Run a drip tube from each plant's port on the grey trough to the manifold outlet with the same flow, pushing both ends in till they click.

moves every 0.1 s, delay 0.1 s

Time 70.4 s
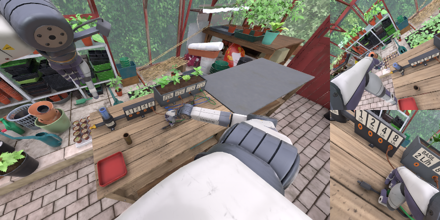C547 R508663370484598489444500583008t519531606i518563608m507543575r490540566l479539559e600594315 L437555329501600500564499423096t515512623i521394624m504394625r487393622l472396602e395521251

R502503502491500514500
hold
hold
hold
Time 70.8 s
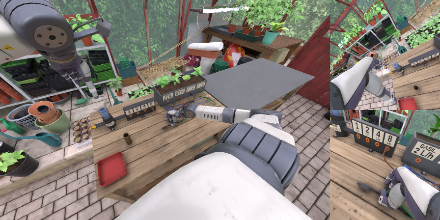C547 R508663370467592478444500583008t518530607i518563608m507543575r490540566l479539559e601589318 L437555330501600500564500423096t515512623i521394624m504394625r487393622l472396602e394521251

Rt499505500i501495500
hold
Ri500495500
Rt499499500i500495500
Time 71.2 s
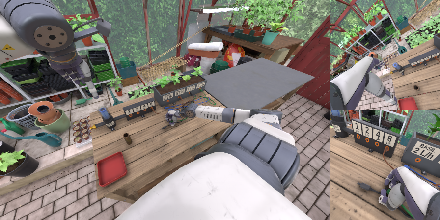C547 R508663370468592478444500583005t519532607i518559608m507543575r490540566l479539559e601589318 L437555330501600500564500423096t515512623i521394624m504394625r487393622l472396602e394521252

Ri501495500
Ri501495500
Ri501495500
Ri500495499
